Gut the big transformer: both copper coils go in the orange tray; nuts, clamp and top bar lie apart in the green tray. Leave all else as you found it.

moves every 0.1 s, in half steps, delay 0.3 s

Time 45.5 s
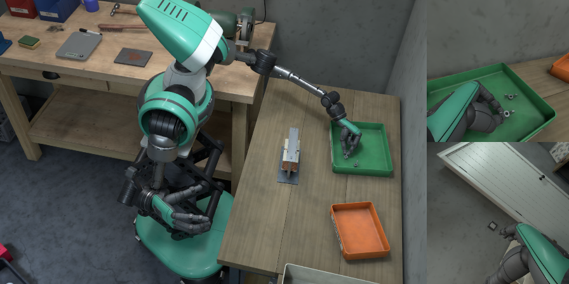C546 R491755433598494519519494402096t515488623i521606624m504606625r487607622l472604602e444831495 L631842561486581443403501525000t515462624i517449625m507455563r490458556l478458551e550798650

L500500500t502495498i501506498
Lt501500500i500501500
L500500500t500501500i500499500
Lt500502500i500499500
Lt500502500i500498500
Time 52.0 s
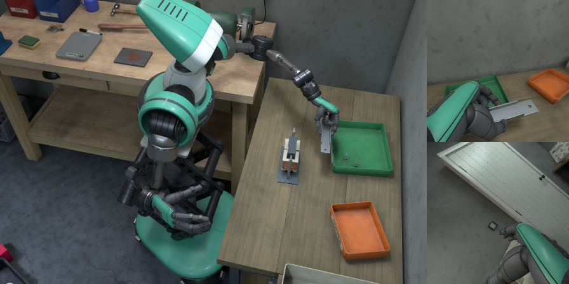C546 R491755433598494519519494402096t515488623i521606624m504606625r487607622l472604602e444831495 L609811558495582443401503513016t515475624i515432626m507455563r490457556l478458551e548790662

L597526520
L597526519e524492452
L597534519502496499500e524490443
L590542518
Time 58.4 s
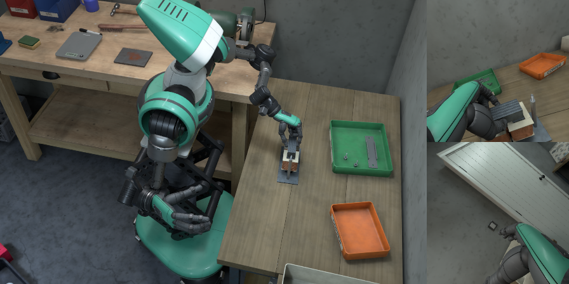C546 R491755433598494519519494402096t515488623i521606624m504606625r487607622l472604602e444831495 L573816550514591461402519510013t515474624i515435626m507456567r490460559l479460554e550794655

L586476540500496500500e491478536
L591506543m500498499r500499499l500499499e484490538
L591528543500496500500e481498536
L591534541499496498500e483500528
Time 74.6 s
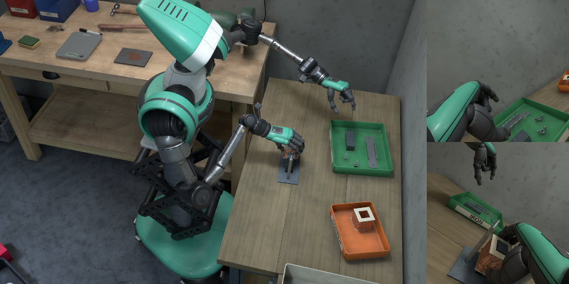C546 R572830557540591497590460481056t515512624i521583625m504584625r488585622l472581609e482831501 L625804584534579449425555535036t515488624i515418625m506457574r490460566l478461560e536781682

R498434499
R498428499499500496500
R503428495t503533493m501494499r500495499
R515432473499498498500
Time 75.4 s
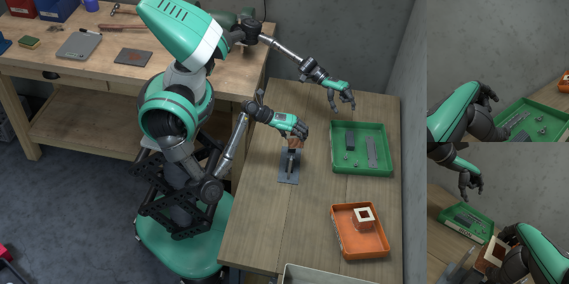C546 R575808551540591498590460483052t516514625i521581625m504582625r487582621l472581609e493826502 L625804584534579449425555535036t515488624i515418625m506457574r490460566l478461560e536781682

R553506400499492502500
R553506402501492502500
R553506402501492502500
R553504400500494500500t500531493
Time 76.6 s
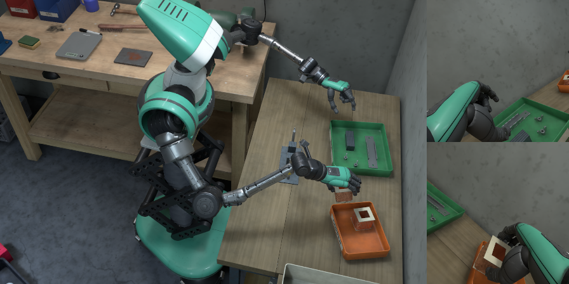C546 R610813488533594505594467500052t516514625i521581625m504581625r487581622l472581609e495810477 L625804584534579449425555535036t515488624i515418625m506457574r490460566l478461560e536781682

R548536412498494501500
R538562429498494501500
R529580448498496501500
R515582473
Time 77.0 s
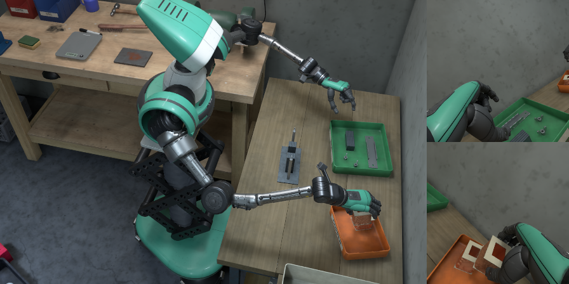C546 R622818468530595507595469505052t515514625i521581625m504581625r487581622l472581609e504801477 L625804584534579449425555535036t515488624i515418625m506457574r490460566l478461560e536781682

R506568492
R501546502
R499522502500500500500
R496518501
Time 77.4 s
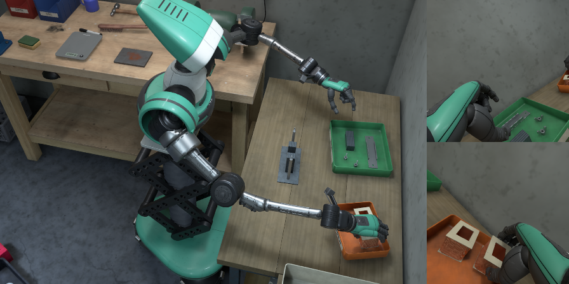C546 R626835460530595507595470507052t515514625i521581625m504581625r487581622l472581609e510798481 L625804584534579449425555535036t515488624i515418625m506457574r490460566l478461560e536781682

hold
R499518502
hold
R497520503t500522496i500486499m500495500r500496499
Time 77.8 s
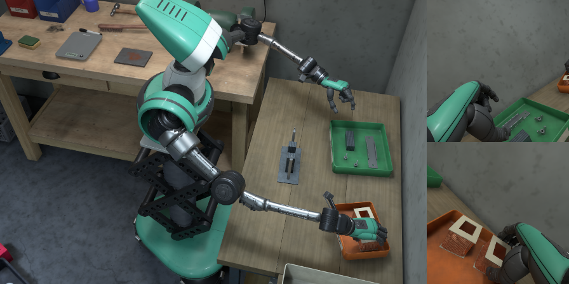C546 R626836460530595507595469507052t515515624i521582625m504582625r487583622l472581609e511797481 L624804584534579449425555535036t515488624i515418625m506457574r490460566l478461560e536781682

R499518502t500508499i500495500m500498500r500499500
Rt500499500i500501500m500500499r500501500l500501500
R499514502t500498500m500501500l500502500
R497506503t500498500i500501500m500501500r500501500l500503500
R497488503t500499500i500501500m500502500r500502500l500503500
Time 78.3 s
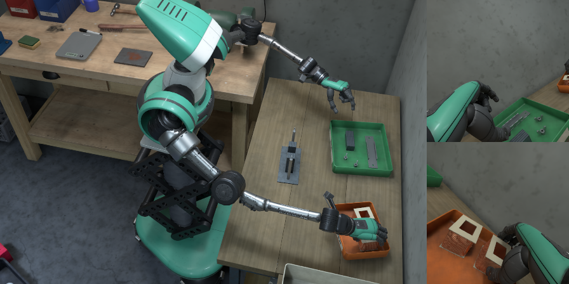C546 R626836460530595507595469507054t515515624i521584626m504584626r487584622l472581609e511797482 L624804584534579449425555535036t515488624i515418625m506457574r490460566l478461560e536781682

R497476503t500494500i500504500m500505500r500505500l500506500
R498462501t500487500i500510500m500510500r500510500l500509499
R496450499501500498500t500487500i500512500m500511500r501511500l501508498
R488430503504500493500i500506500m500506500r501506500l500507497
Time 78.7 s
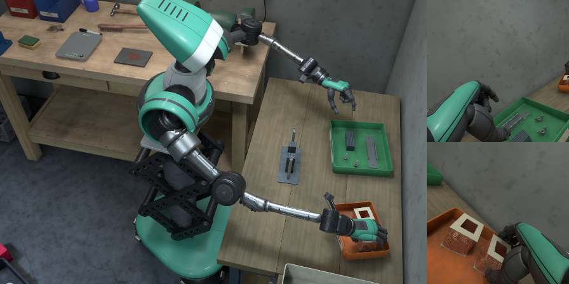C546 R626836460530595507595470507060t515511624i521586626m504586625r487586622l472585609e510798481 L625804584534579449425555535036t515488624i515418625m506457574r490460566l478461560e536781682

R479416506508502485500t500497500m500501500
R471418506512504476500i500498500
R463430508515506471500e442538477
R461448509517506470500e437542482
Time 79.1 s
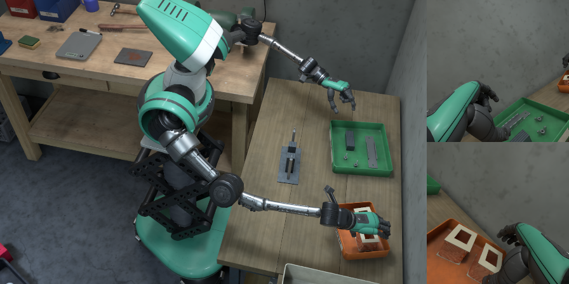C546 R625823461534594509594466506084t515498624i521597626m504597626r488597622l473594607e506800477 L625804584534579449425555535036t515488624i515418625m506457574r490460566l478461560e536781682

R461460511517504470500
R469476509514504475500
R479484506510502483500
R490492503506500490500
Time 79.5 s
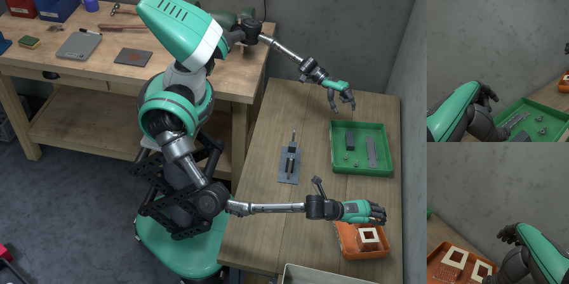C546 R618809463553583516585447498083t515498624i521595626m504596626r488597622l473594607e493808474 L624804584534579449425555535036t515488624i515418625m506457574r490460566l478461560e536781682

R498498501
hold
hold
hold
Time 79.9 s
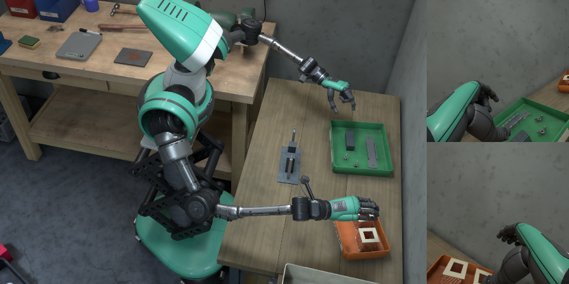C546 R614805464562575520578437493083t515498624i521595626m504596626r488597622l473594607e489812474 L625804584534579449425555535036t515488624i515418625m506457574r490460566l478461560e536781682

hold
hold
hold
hold
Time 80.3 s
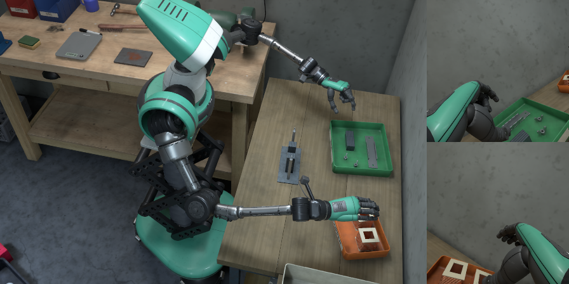C546 R614806464562576520578438493083t515498624i521595626m504596626r488597622l473594607e489812474 L625804584534579449425555535036t515488624i515418625m506457574r490460566l478461560e536781682

hold
hold
hold
hold
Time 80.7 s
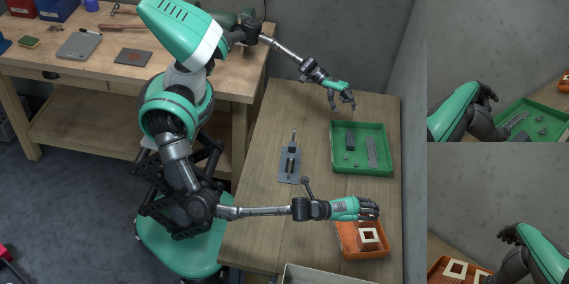C546 R614806464562576520578438493083t515498624i521595626m504596626r488597622l473594607e489812474 L625804584534579449425555535036t515488624i515418625m506457574r490460566l478461560e536781682

hold
hold
hold
hold
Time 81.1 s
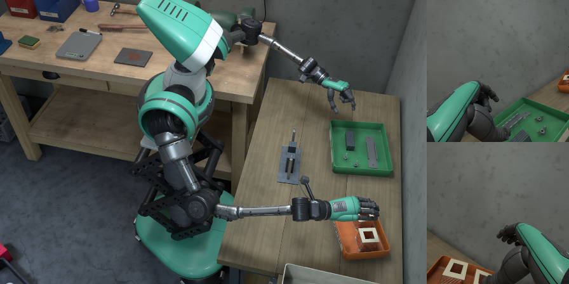C546 R614806464562576520578438493083t515498624i521595626m504596626r488597622l473594607e489812474 L625804584534579449425555535036t515488624i515418625m506457574r490460566l478461560e536781682

done
